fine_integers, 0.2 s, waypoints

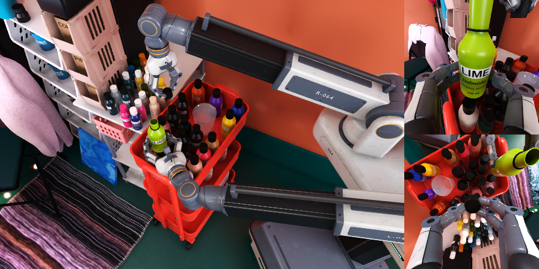R 566 -508 1047, -3 6 -100, 95 30 -1, 17, tips 0 -18 145, 12 20 146, -12 14 145. L 639 -399 938, 18 -96 -20, -98 -18 0, 47, tips 0 37 145, 12 -26 147, -12 -26 146. Camera 668 143 1763, -18 -52 -83, -95 32 0
56619,-50752,104734,-18277,-24809,-531,1745,0,-1770,14462,1151,1974,14576,-1152,1396,14542,63885,-39947,93802,15069,-12518,12250,4662,0,3727,14486,1152,-2648,14653,-1151,-2642,14633

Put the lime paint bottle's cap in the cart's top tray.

55008,-52420,103540,-23315,-20149,-674,271,0,1109,12997,1151,-790,13221,-1152,-409,13735,63890,-39926,93840,15069,-12510,12252,3192,0,316,13331,1152,-60,13756,-1151,-54,13746
